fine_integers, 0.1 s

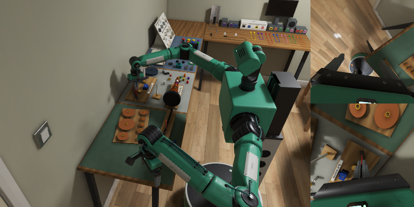R 705 -383 119, 1 0 -100, 85 53 0, 3. L 499 456 284, 0 0 -100, 55 -84 0, 110. Base. Camera 424 1045 1116, 8 -78 -62, -99 -10 1
70480,-38322,11892,15218,27412,-3,273,49882,45556,28425,30096,9003,-29,11000,0,0,0

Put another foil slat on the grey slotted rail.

70463,-38235,11935,15248,27424,0,45,49872,45558,28437,30101,9005,-26,11000,-2,-3,3
